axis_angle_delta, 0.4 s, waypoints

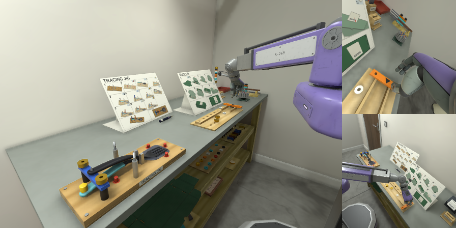R 406 -544 109, 0 1 -100, -31 -95 -1, 32, tips 15 24 122, 23 71 123, 6 72 122, -8 31 79, -18 32 71. Base. Camera 283 664 358, 43 -84 -32, -89 -46 -1

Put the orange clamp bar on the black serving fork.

position: 0.0 -0.2 -5.1; rotation: -1.00 0.07 0.03 0.4; thumb: 0.0 0.0 0.0; ring: 0.0 0.0 0.0; little: 0.1 0.0 0.0
base: 0.0 0.0 0.0
